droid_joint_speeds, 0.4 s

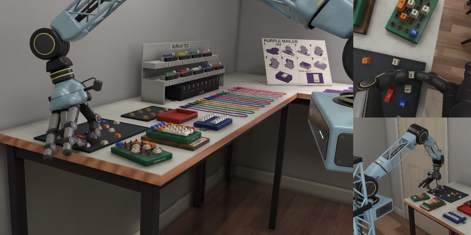R joints 17 55 23 82 -19 70 -73, 738 -30 10, -38 2 -93, 11 99 -2, 18, tips 0 -22 158, 30 125 157, 0 19 160, -30 125 157. Torso joints 454. Camera 286 900 340, 21 -95 -24, -97 -23 4

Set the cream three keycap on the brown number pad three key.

[0.03, 0.00, -0.01, 0.01, -0.01, -0.01, -0.02, 0.88, 0.000, 0.000, 0.000, 0.000, 0.000, 0.000, 0.000, 0.000, 0.000, 0.000, 0.000, 0.000, 0.000]
